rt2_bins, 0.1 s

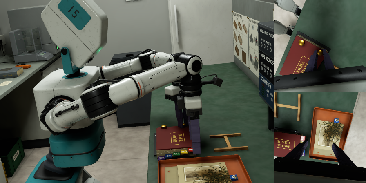R 503 -292 102, 0 0 -100, 1 -100 0, 96. L 480 -6 52, 0 0 -100, 78 63 0, 21. Camera 443 -1336 608, -10 95 -29, 99 7 -11

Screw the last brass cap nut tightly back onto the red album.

0 128 128 128 128 128 128 64 128 128 128 128 128 128 193
